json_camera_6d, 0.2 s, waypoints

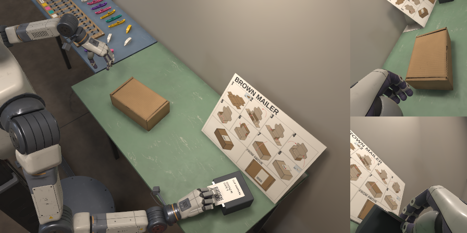R 138 281 1117, 86 1 51, 40 -64 -66, 0, tips 15 42 124, 24 55 126, 7 55 125, -10 40 64, -21 39 57. L -324 -221 1382, 0 63 78, -100 -8 6, 40, tips 15 -20 125, 21 -74 125, 4 -74 125, -12 -75 122, -27 -77 109. Base. Camera 1927, 0 -59 -81
{"right": {"position": [0.138, 0.281, 1.117], "rotation": [-0.319, -0.767, 0.557, 0.400, -0.641, -0.655], "gripper": 0.000, "thumb": [0.015, 0.042, 0.124], "index": [0.024, 0.055, 0.126], "middle": [0.007, 0.055, 0.125], "ring": [-0.010, 0.040, 0.064], "little": [-0.021, 0.039, 0.057]}, "left": {"position": [-0.324, -0.221, 1.382], "rotation": [-0.097, 0.774, -0.625, -0.995, -0.078, 0.058], "gripper": 0.040, "thumb": [0.015, -0.020, 0.125], "index": [0.021, -0.074, 0.125], "middle": [0.004, -0.074, 0.125], "ring": [-0.012, -0.075, 0.122], "little": [-0.027, -0.077, 0.109]}, "base": [0.000, 0.000, 0.000]}

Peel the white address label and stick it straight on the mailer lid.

{"right": {"position": [0.139, 0.279, 1.115], "rotation": [-0.319, -0.767, 0.557, 0.403, -0.642, -0.653], "gripper": 0.000, "thumb": [0.017, 0.058, 0.117], "index": [0.021, 0.043, 0.122], "middle": [0.005, 0.048, 0.122], "ring": [-0.010, 0.040, 0.059], "little": [-0.020, 0.040, 0.054]}, "left": {"position": [-0.323, -0.221, 1.383], "rotation": [-0.097, 0.773, -0.626, -0.995, -0.080, 0.055], "gripper": 0.040, "thumb": [0.015, -0.019, 0.125], "index": [0.021, -0.074, 0.126], "middle": [0.004, -0.074, 0.125], "ring": [-0.012, -0.075, 0.122], "little": [-0.027, -0.077, 0.109]}, "base": [0.000, 0.001, 0.000]}
